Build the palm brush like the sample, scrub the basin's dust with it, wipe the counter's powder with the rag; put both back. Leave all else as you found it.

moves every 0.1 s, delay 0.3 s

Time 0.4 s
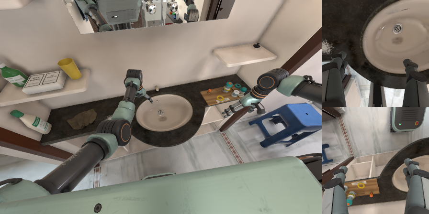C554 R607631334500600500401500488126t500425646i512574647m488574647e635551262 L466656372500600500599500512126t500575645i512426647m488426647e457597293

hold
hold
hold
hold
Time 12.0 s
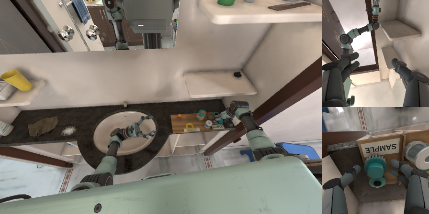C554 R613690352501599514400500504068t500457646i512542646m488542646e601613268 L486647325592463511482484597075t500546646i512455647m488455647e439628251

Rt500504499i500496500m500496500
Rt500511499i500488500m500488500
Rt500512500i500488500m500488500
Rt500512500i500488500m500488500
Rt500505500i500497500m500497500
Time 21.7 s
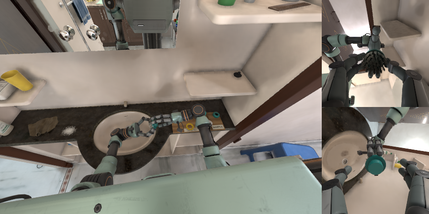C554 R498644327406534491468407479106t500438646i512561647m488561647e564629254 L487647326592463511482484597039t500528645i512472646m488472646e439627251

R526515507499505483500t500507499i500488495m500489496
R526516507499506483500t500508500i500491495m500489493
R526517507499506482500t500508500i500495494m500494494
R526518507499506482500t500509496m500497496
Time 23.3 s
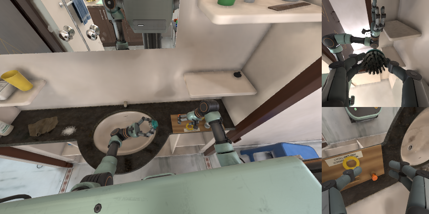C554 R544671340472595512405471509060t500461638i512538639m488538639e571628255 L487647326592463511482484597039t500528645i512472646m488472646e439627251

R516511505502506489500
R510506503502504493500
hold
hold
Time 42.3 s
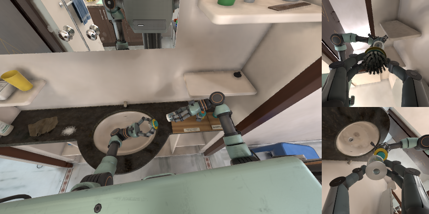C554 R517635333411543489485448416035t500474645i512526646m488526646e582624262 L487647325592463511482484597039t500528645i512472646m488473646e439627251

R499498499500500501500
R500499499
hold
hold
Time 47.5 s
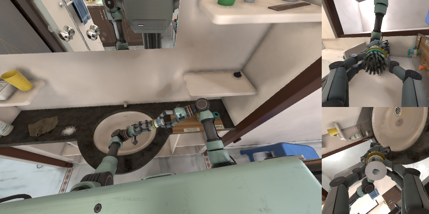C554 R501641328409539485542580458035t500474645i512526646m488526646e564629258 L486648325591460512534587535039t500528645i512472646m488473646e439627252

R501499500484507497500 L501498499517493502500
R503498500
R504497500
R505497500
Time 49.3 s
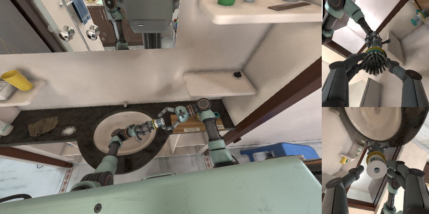C554 R503641328409539485533545417056t500463645i512536647m488537646e566628258 L487648325591461511515558580039t500528645i512472646m488473646e439627252

hold
R500499499505498501500 L500498499495502499500
R500499499514494503500 L500499499486506498500
R500499499526489505500 L501499499473511496500
R500499498538484506500 L501499499461516494500
R500499498546482507500 L500499498454519492500
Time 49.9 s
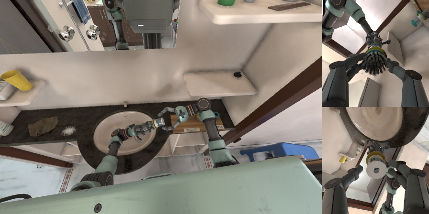C554 R503641328409539485534549420057t500463645i512537647m488537646e566628258 L487648325591461512517562577039t500528645i512472646m488473646e439627252

R499499498547481508500 L500500497452520492500
R499498498547481508500 L500500497452520492500
R500498498547481508500 L500499498452520492500
R500499498548480508500 L500498499452520492500
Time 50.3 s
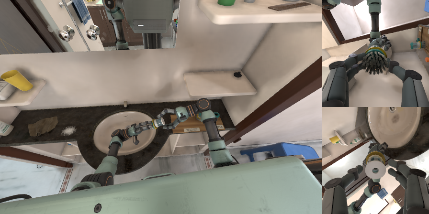C554 R502641328409539486542588477057t500463645i512537647m488537646e566629258 L487648325591460513538591515039t500528645i512472646m488473646e440628251

R500500498547480508500 L500498499453520492500
R500500498547480508500 L500499498452520492500
R500500498548480508500 L500499498451520492500
R500500498547480508500 L500498498452520492500
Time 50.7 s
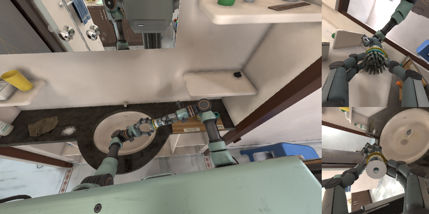C554 R502640328409539487531586541057t500462645i512537647m488537646e566629257 L487648325591461514541577451039t500528645i512472646m488473646e440628250

R500500498548480508500 L500498498451520492500
R500500499547480508500 L499498499452520492500
R500500499547480508500 L499499499452520492500
R500500499548479508500 L500498499451521492500
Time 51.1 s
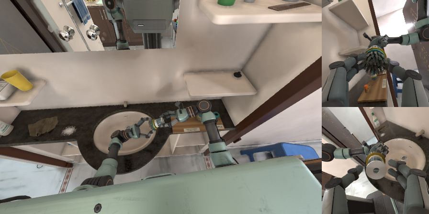C554 R502641327409539487504539592057t500462645i512537647m488537646e567629256 L487648325591462515524520405039t500528645i512472646m488473646e440628249

R500500499547480507500 L500498499452520492500
R500499499548480507500 L500498499451520492500
R500499499548480508500 L500499499451520492500
R500499499548480508500 L500498500452520492500
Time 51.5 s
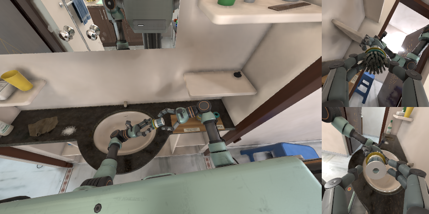C554 R502641327408538487475472593057t500462645i512537647m488537646e567629256 L487647325592463515494452413039t500528645i512472646m488473646e440628248

R500499500548480508500 L499498500451520492500
R500500500547481507500 L499499500452520492500
R500500499547481507500 L500499500452520492500
R500499499542483507500 L500498500458518493500
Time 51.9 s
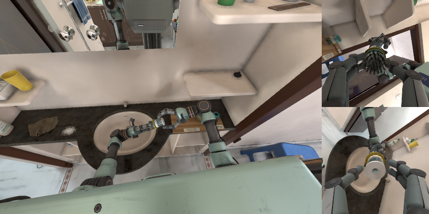C554 R502641327408538487460418542057t500462645i512537647m488537646e567629256 L487647325592464514469410471039t500528645i512472646m488473646e439628248

R500498499534486506500 L500499499466514494500
R500499499521491503500 L500499499479509497500
R500499499510496501500 L500499499490504499500
hold
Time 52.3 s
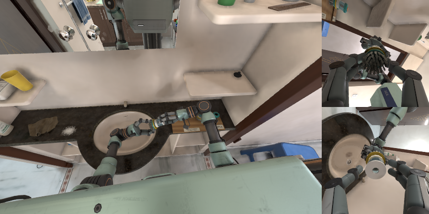C554 R502641327408538487466409475057t500462645i512537647m488537646e567629256 L487647325592464512462416539039t500528645i512472646m488473646e439628250

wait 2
Rt500508500i500492500m500492500
Rt500512500i500488500m500488500
Rt500512500i500488500m500488500
Rt500512500i500488500m500488500
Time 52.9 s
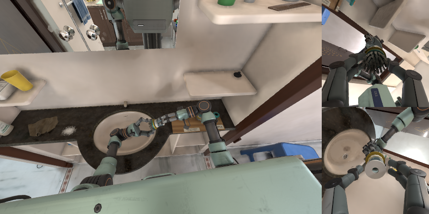C554 R502641327408538487469413461057t500462645i512537647m488537646e567629256 L487647325592464512463423553039t500528645i512472646m488473646e439628250

Rt500504498i500497499m500498499
Rt500514495i500491497m500492497
Rt500523490i500484494m500485494
Rt500525491i500482494m500483495
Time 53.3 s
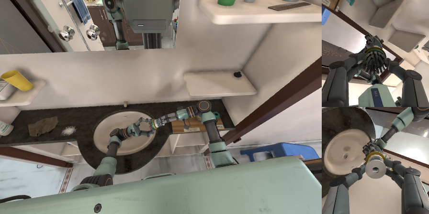C554 R503641327408538487469413461038t500472647i512527647m488526647e567629256 L486647325592464512463423553039t500528645i512472646m488473646e439628250

Rt500523492
R500499499t500523491i500481494m500483495
Rt500525491i500480494m500482495
Rt500522492i500482494m500484495
Rt500517495i500486496m500487497
Rt500520493i500484495m500486496
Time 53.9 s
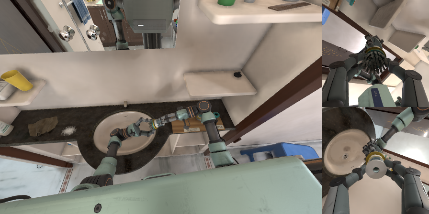C554 R502641327408538487469413461036t500473645i512527646m488526646e567629256 L487647325592464512463423553039t500528645i512472646m488473646e439628250

R500499499495502499500t500518495i500486496m500487497 L500499499506498501500
R500499499485506498500 L500499498515494502500
R500499498472511496500 L500499498527488504500
R500499498461516494500 L500499498539484506500
R500499498453519492500 L500499498547481508500
R499499498451520492500 L500500498549480508500m500518495
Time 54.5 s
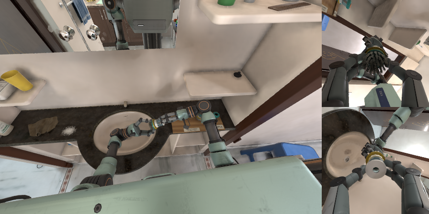C554 R502641327408538487465408483036t500473645i512527646m488526646e567629256 L487647325592464513462414533039t500528645i512472646m488473646e439628249

R499499499450521492500 L500500498550479508500
R499499498451521492500 L500500499549479508500
R499498498451521492500 L501500499550479508500
R499498498452520492500 L501500499549480508500
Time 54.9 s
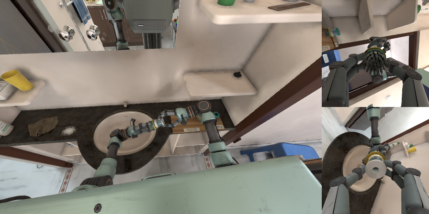C554 R502642327408538487461421546036t500473645i512527646m488526646e566629257 L487647325592464513469410468039t500528645i512472646m488473646e439628249

R499498499451520492500t500518494 L500500499549479508500
R499498499451520493500t500520493i500484496m500485496 L500500499549479508500
R499499499451521493500t500518494i500486496m500487496 L501500499549479508500
R500499499451521492500 L500499499549480508500
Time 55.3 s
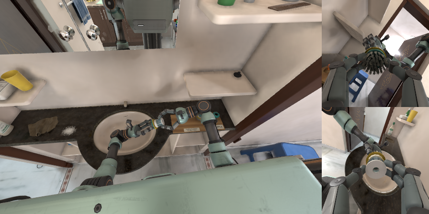C554 R502641327409538487477477595036t500473645i512527646m488526646e566629256 L487647325592463514495454411039t500528645i512472646m488473646e440628249

R500499499450521492500 L500499499550479508500
R499498499450521492500 L500500499550479508500
R499499499451520492500 L500500499549479508500
R499499499451520492500 L500499500549480508500
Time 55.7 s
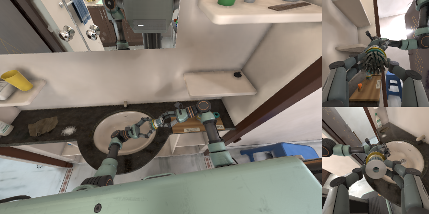C554 R502641327408538487511555583036t500473645i512527647m488526646e566629256 L487648325591461515528533410039t500528645i512472646m488473646e440628249

R500499500451521492500 L500499500550480508500
R500499500451521492500 L500499500549480508500
R500500499451520492500 L500499499549479508500
R499499499450520492500 L500499499550479508500
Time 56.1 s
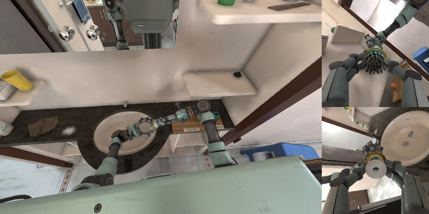C554 R502641327408538487533590529036t500473645i512527646m488526646e566629257 L487648325591460514542580456039t500528645i512472646m488473646e440628250

R499499499456518493500 L499498499545482507500
R500500499466515495500 L499498499535486506500
R500500499479509497500 L500499499522491503500
R500499499490504498500t500520493i500484495m500485496
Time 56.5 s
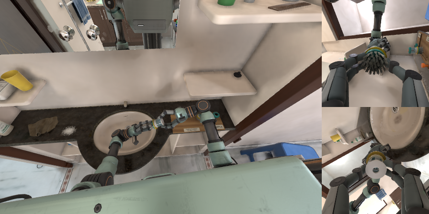C554 R501641327408538487539576448036t500473645i512527646m488526646e565629257 L487648325591461512532586539039t500528645i512472646m488473646e439627252

R500499499497501499500t500522492i500482495m500483495 L500498499503499500500
Rt500525490i500480494m500480494
hold
hold
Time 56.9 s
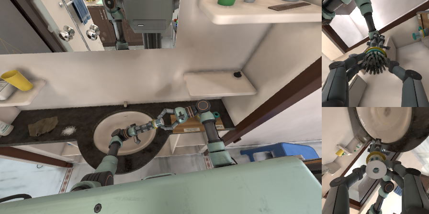C554 R501641327408538487536564432036t500473645i512527646m488527646e565629257 L487648325591461512527578557039t500528645i512472646m488473646e439627252

Rt500524491
R501500499
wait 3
R500500499494503499500 L499499499506498501500
R500500499490504498500 L499499499510496501500
R500499499492503499500 L500498499508497501500
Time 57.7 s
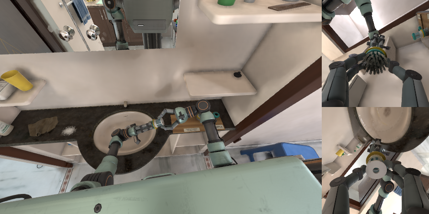C554 R501641327408538487536564432036t500474645i512527646m488527646e565629257 L487648325591461512526578557039t500528645i512472646m488473646e439627252

L500498499
L500499499502499500500
hold
Rt500519494i500486496m500485496
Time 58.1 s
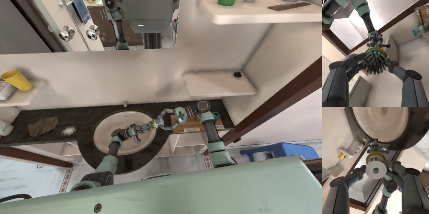C554 R501641327408538487534557425036t500474645i512526646m488527646e565629257 L487648326591461511523574563039t500528645i512472646m488473646e439627252

Rt500506498i500495499m500495499
Rt500499500i500501500m500501500
Rt500498500i500502500m500502500
Rt500497500i500504500m500503500
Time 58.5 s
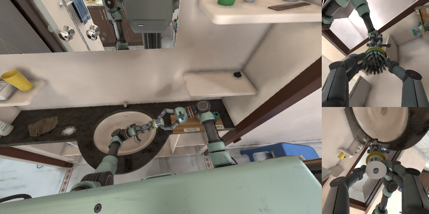C554 R501641327408538487534557426036t500474645i512526646m488527647e565629257 L487648326591461512523574564039t500528645i512472646m488473646e439627252

Rt500496500i500504500m500504500
Rt500490500i500510500m500508500
hold
Rm500505500
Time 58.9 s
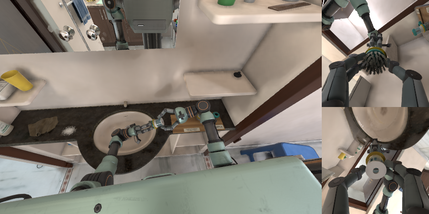C554 R501641327408538487534556425042t500470645i512529646m488530647e565629257 L487648326591461512523573564039t500528645i512472646m488473646e439627252

hold
hold
hold
R501499499
R506497500
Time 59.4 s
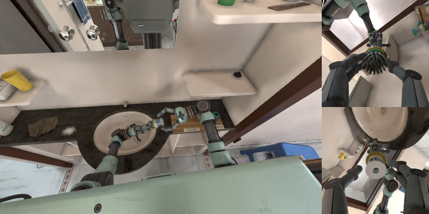C554 R501641327408538487534556425059t500461645i512538646m488537647e565629257 L487648326591461512523573565039t500528645i512472646m488473646e439627252

R513494501
R520492502504499499500
R523493504509497499500 L500499499499501500500
R520498506520494499500 L500499498490504498500
R515503507530490499500 L500499498479509497500
